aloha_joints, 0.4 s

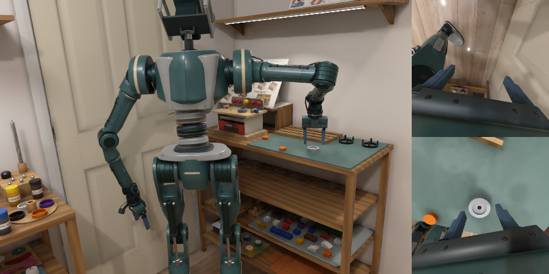R joints 92 120 -120 115 -104 65 9, 184 -536 914, 1 0 -100, -19 -98 0, 66. L joints -10 35 -55 52 -130 10 147, 130 327 514, 14 -14 -98, 72 70 0, 110. Torso joints 491. Base. Camera -1325 -215 1387, 95 12 -28, 11 -99 -6
[-0.167, 0.609, -0.953, 0.910, -2.263, 0.177, 2.568, 1.00, 1.608, 2.091, -2.087, 2.002, -1.810, 1.132, 0.165, 0.60, 0.491, 0.000, 0.000, 0.000]

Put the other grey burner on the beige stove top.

[-0.166, 0.609, -0.954, 0.910, -2.262, 0.177, 2.568, 1.00, 1.600, 2.031, -2.190, 1.955, -1.834, 1.031, 0.198, 0.60, 0.491, 0.000, 0.000, 0.000]
